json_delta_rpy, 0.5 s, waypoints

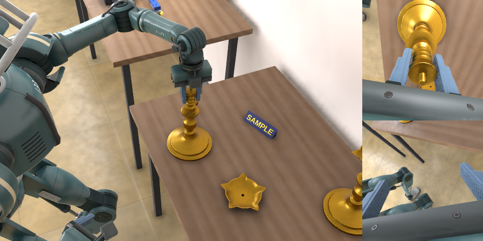R 345 -270 277, 23 70 -67, 84 -49 -23, 110. L 503 221 217, 0 1 -100, 95 30 0, 33. Base. Camera 507 -647 1032, -3 69 -73, 100 4 0

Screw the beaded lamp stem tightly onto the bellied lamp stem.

{"right": {"position": {"x": -0.1, "y": -0.1, "z": 0.1}}, "left": {"position": {"x": -0.8, "y": 0.1, "z": -3.8}, "grip": 0.00}, "base": {"forward": 0.2, "left": 0.0, "turn_left": 0.0}}
